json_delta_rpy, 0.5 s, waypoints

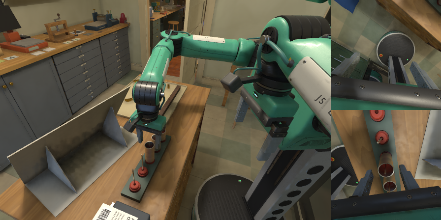R 568 34 125, 0 0 -100, 91 -42 0, 57. L 332 209 330, 0 0 -100, 0 -100 0, 110. Base. Camera 556 487 614, -8 -80 -60, -100 7 3

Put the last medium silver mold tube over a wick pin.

{"right": {"position": {"x": -31.9, "y": -83.7, "z": 40.6}, "rotation": {"roll": -0.1, "pitch": 0.1, "yaw": 0.0}}, "left": {"position": {"x": 0.0, "y": -0.4, "z": 0.0}, "rotation": {"roll": 0.1, "pitch": 0.0, "yaw": 0.0}}, "base": {"forward": -0.1, "left": -0.2, "turn_left": 0.0}}
